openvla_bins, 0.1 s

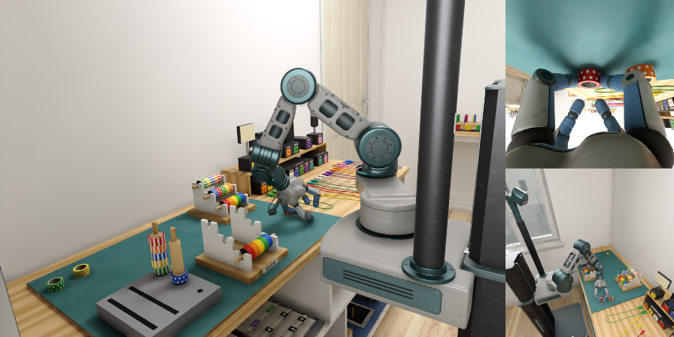R 197 138 1235, 61 55 56, -3 -70 72, 46, tips 0 -38 157, 35 0 157, 0 27 154, -27 0 154. Base. Camera 1294, -7 -96 -26

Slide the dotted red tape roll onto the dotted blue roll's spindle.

126 121 125 128 125 127 45 128 128 128 128 128 128 128 128 128 128 128 128 128 128 128
